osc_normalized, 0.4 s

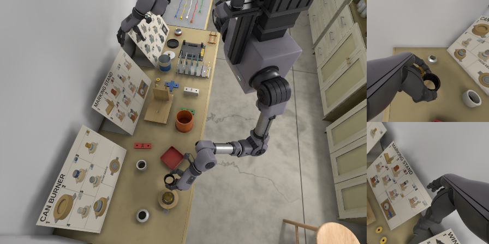R 508 -359 347, 0 0 -100, 100 0 0, 96, tips 15 -12 123, 26 105 124, 5 106 125, -16 106 122, -40 102 103. L 512 347 104, 57 -41 -71, -51 -86 9, 30, tips 14 -14 124, 23 -74 126, 5 -44 63, -12 -42 57, -27 -39 52. Base. Camera 538 579 1108, -16 -45 -88, -95 31 2

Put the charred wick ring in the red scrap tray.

[0.000, 0.000, 0.000, 0.000, 0.000, 0.000, -1.00, 0.000, 0.000, 0.000, 0.000, 0.000, 0.000, 0.000, 0.000, 0.000, 0.000, 0.000, 0.000, 0.000, 0.000, 0.000, -0.129, -0.331, -0.058, 0.026, 0.034, -0.436, 0.69, 0.007, 0.000, -0.002, 0.000, 0.000, 0.000, 0.000, -0.006, -0.004, -0.001, -0.008, -0.010, -0.001, -0.006, -0.005, 0.000, 0.000, 0.000]
